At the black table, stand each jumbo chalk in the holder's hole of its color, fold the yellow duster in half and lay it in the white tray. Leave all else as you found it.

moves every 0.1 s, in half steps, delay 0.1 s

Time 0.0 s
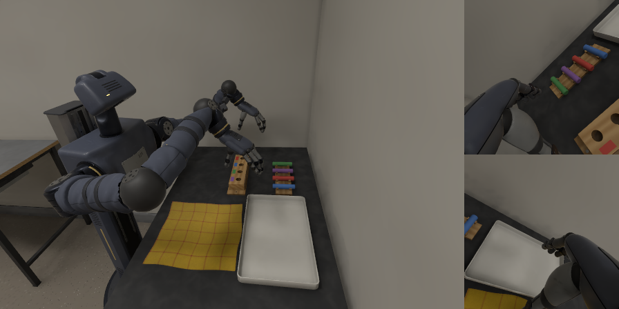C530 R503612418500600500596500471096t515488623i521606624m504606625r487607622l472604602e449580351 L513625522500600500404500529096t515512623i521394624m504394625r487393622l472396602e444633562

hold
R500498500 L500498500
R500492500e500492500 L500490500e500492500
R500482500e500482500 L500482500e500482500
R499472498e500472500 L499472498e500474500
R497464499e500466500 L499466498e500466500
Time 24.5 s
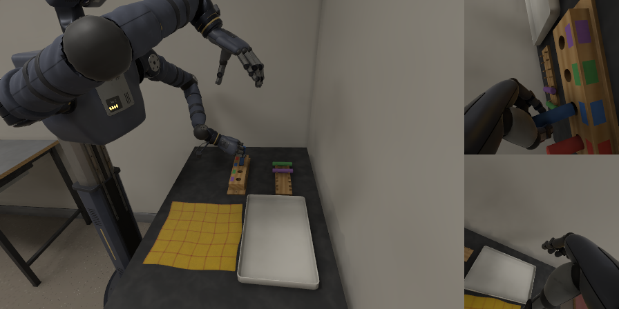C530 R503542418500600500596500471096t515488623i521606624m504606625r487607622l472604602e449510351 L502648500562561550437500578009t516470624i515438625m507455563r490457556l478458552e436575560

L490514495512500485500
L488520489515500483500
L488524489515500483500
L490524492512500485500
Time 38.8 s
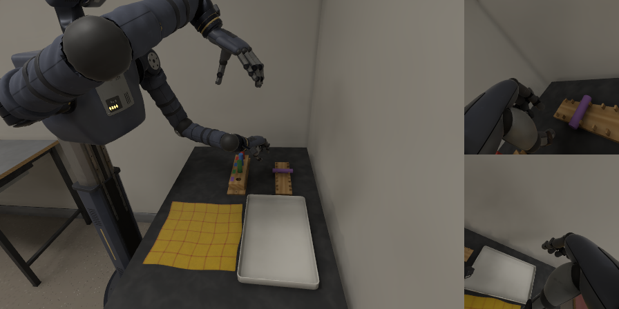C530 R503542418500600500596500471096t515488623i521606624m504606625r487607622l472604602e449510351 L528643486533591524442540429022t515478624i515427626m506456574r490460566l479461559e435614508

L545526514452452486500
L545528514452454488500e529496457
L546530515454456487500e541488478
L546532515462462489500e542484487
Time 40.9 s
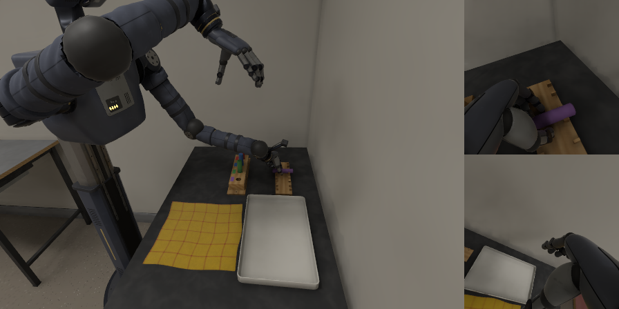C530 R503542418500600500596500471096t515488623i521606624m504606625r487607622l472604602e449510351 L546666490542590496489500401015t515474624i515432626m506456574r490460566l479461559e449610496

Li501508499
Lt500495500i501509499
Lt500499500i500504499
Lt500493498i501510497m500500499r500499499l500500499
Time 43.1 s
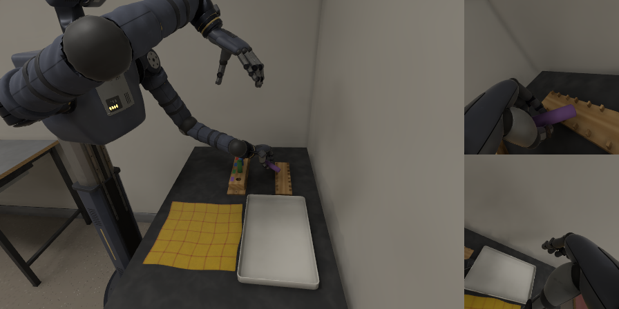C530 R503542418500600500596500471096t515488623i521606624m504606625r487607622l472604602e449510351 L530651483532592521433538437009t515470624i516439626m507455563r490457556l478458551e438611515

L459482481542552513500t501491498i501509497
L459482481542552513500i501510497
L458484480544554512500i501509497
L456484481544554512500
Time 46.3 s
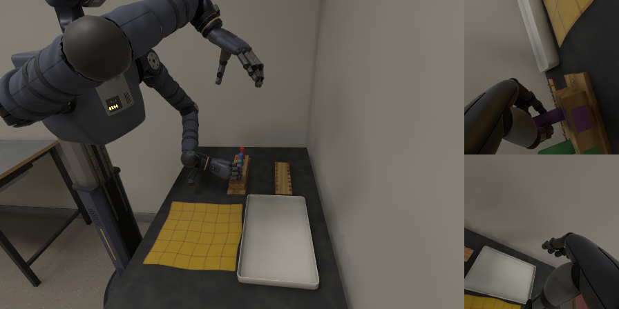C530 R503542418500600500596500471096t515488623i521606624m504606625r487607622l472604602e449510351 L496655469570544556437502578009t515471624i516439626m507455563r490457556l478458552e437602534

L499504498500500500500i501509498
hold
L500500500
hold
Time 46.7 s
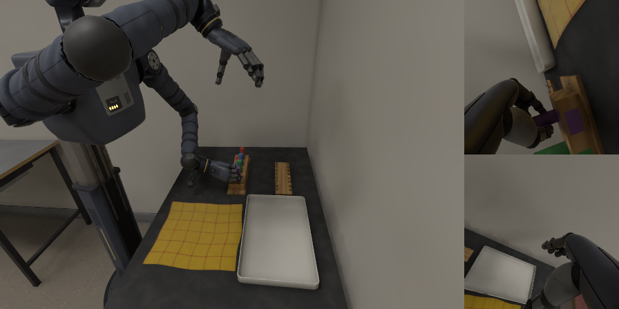C530 R503542418500600500596500471096t515488623i521606624m504606625r487607622l472604602e449510351 L495656469570544556437502578009t515470625i515438626m507455563r490457556l478458552e437603534

hold
Rr500499500
Ri501500500m501500500r500480501l501492504
Ri502500500m502500500r501448487l503463506
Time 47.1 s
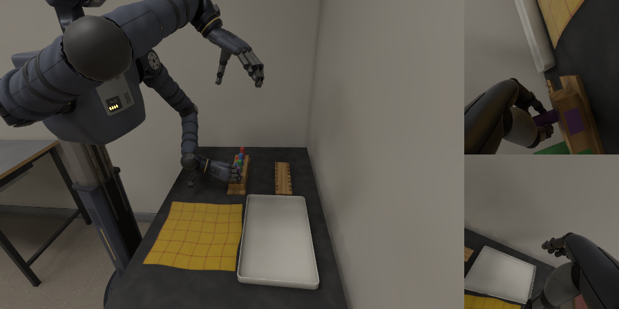C530 R503542418500600500596500471096t515488623i522605624m504606625r487594623l472599605e449510351 L496656469570544556437502578009t515470625i515438626m507455563r490457556l478458552e437602534

Rr502437457l507439486
Rr502458447l506446460
Ri501500500r502486460l505473455
Rr501499487l501496473
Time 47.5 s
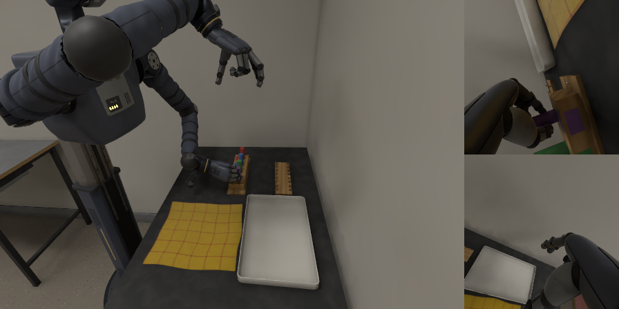C530 R503542418500600500596500471096t515488623i523605624m506606625r490540569l479538567e449510351 L496656469570544556437502578009t515470625i515438626m507455563r490457556l478458552e437602534

Rr500500498l500500491
Rr500500498
R499502503503500501500l500500498
R497506507507500503500
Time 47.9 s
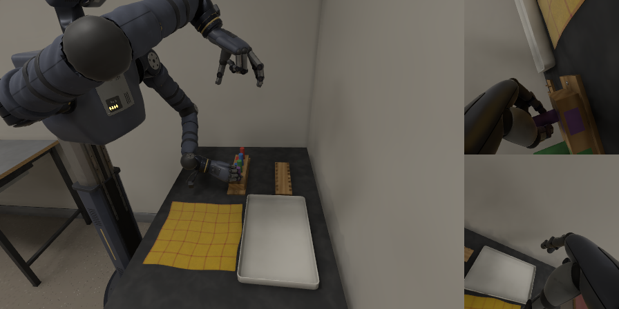C530 R503542418500600501596500471096t515488623i524605624m506606625r490540568l479538562e449511351 L496656469570544556437502578009t515470625i515438626m507455563r490457556l478458552e437602534

R495512515512500504500r500500498l500500498e499504496
R494520523520502506500r500500499l500500498e499508491
R491524530529504508500e500514488
R486530538536504512500e500522486 Lt500491497i502510497
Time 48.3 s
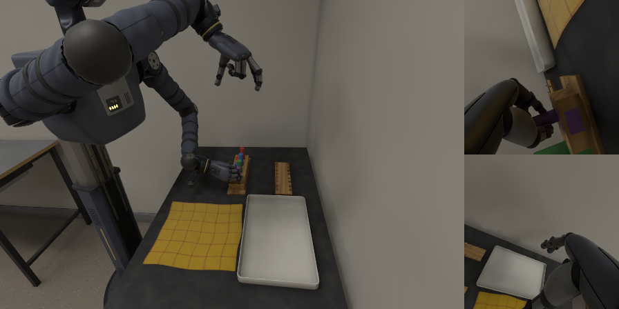C530 R501546425495598518595511470096t515488623i524605624m506606625r490540566l478539560e449513350 L496656469570544556437502578009t515470625i515438626m507455563r490457556l478458552e437602534

R482532545543506515500e499522484
R477532553549510520500e500530481
R472526559555514526500e500532481
R467522562561518532500e497536478
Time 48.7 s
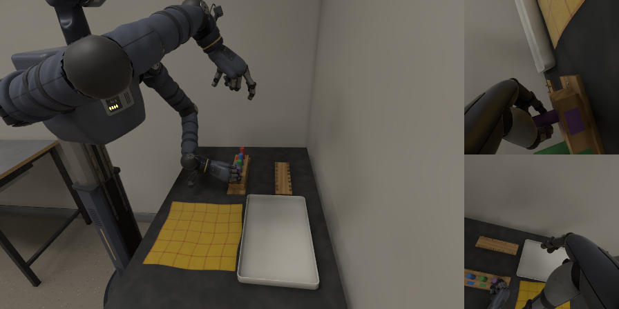C530 R496552436484586548590533471096t515488623i524605624m506606625r490540566l478539560e449518347 L496656469570544556437502578009t515471624i516439626m507455563r490457556l478458552e437602534

R464514562567522537500e495542474
R461504561571528547500e493546471
R463492557575532556500e490546470
R467480552576536562500e489546472
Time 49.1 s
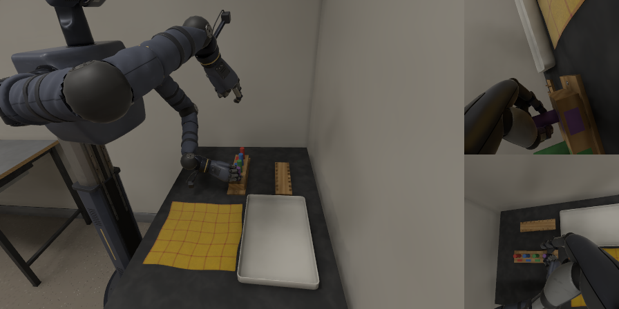C530 R488551451476543587567572482096t515488623i524605624m506606625r490540566l478539560e448527341 L496656469570544556437502578009t515471624i516439626m507455563r490457556l478458552e437602534

R475470542577540571500e487548473
R486462530578542580500e484552472
R502462513579544589500e483552473
R517464496579546596500e478554469
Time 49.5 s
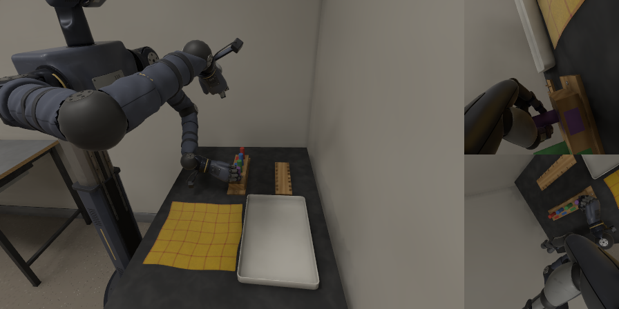C530 R486541458500480598515597519096t515488623i524605624m506606625r490540566l478539560e445537336 L496656469570544556437502578009t515471624i516439626m507455563r490457556l478458552e437603534

R529470479578546602500e476560475
R543484463577546607500e473560473
R553500449579546611500e470554472
R558524436578546612500
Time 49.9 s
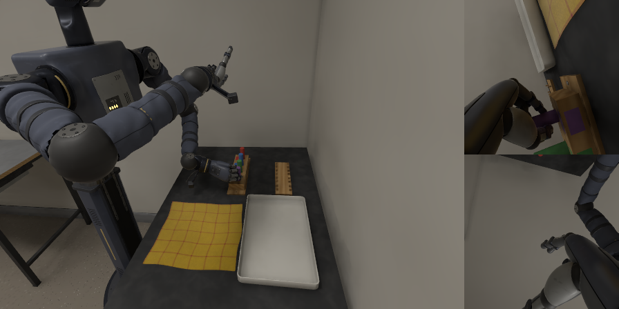C530 R496537450559455567465560572096t515488623i524605624m506606625r490540566l478539560e440548330 L496656469570544556437502578009t515471624i516439626m507455563r490457556l478458552e437603534

R558546424576546610500
R552570416576546610500e463556479
R541590413576548606500e463548479
R529606412573550601500e462544482
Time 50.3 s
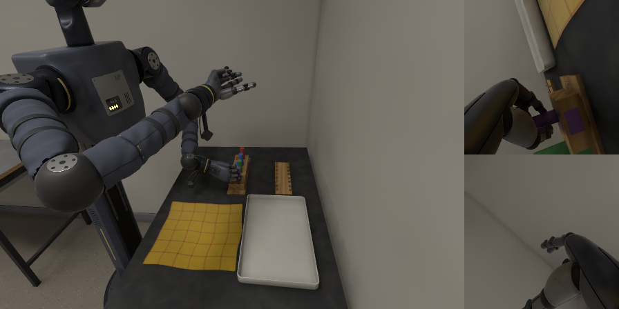C530 R509552431597497523477483596096t515488623i524605624m506606625r490540566l478539560e433558325 L496656469570544556437502578009t515471624i516439626m507455563r490457556l478458552e437602534

R513620413568552597500e462540482
R495626415564554592500e461538485
R476630420558556586500e464530485
R463628424551558579500e465528487
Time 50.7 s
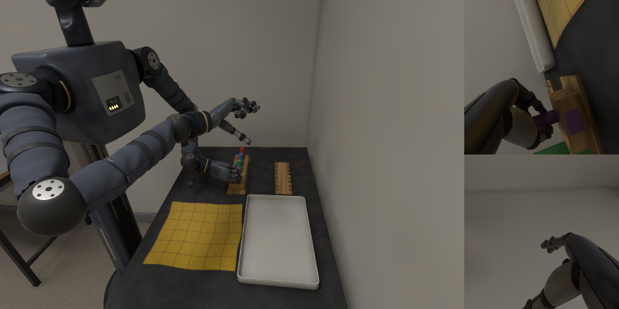C530 R507585410577563498547445568096t515488623i524605624m506606625r490540566l478539560e424566322 L496656469570544556437502578009t515471624i516439626m507455563r490457556l478458552e437602534

R449622433544556571500e467526490
R439614439538556566500e469522489
R432602444532554560500e470518491
R428590452525550553500e474516493
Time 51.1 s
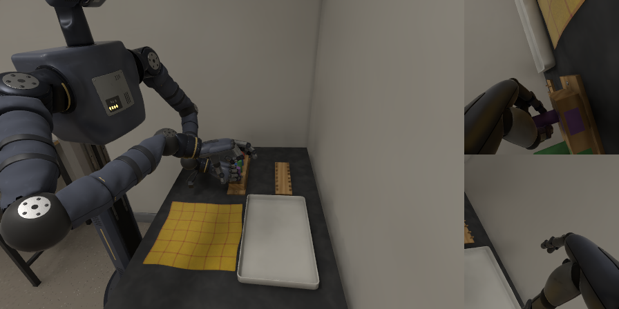C530 R495607398543590496586460531096t515488623i524605624m506606625r490540566l478539560e417571319 L496656469570544556437502578009t515471624i516439626m507455563r490457556l478458552e437602534

R429578458518546546500e477514494
R431564464513540539500e481512496
R437552469510536534500e482508495
R448540474507530529500e486508497
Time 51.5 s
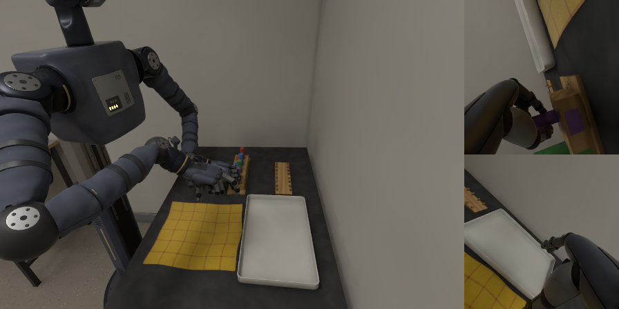C530 R477623389511599499599489496096t515488623i524605624m506606625r490540566l478539560e412574318 L496656469570544556437502578009t515471624i516439626m507455563r490457556l478458552e437603534

R457530482504522521500e490506499
R468520487503516515500e494504499
R480512491501510509500e497500499 Lt502491498
hold
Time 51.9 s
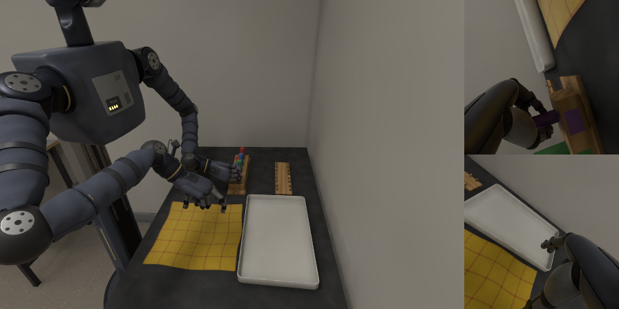C530 R471627387501600500599499486096t515488623i524605624m506606625r490540566l478539560e410575317 L495656469570544556437502578009t515471624i516439626m507455563r490457556l478458552e437603534

hold
R500500500
R500500500
Lt500492498i501508498
L500500500t500496499i500504499
L500502500t500501500i500499500
